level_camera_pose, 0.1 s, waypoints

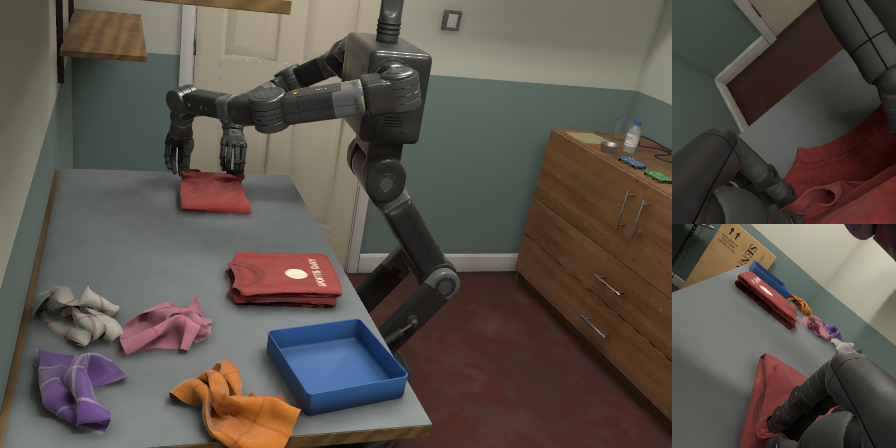R -193 737 1977, 8 90 -42, 18 -43 -89, 0, tips 15 40 124, 21 53 126, 5 49 126, -13 47 122, -28 49 109. L -344 738 1943, 9 93 -36, 22 -37 -90, 0, tips 15 -41 125, 21 -53 126, 4 -51 126, -13 -47 121, -28 -49 109. Base. Camera 784, 5 40 92, 99 -13 0
R452684744508590458518457411000t500500500i500500500m500500500r500500500l500500500 L414685736509593464522463410000t500500500i500500500m500500500r500500500l500500500 B500500500

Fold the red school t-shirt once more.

R451687747509589456518455413000t506537479i498477488m500487493 L413687738509592463522462410000t506457475i497527487m501513493
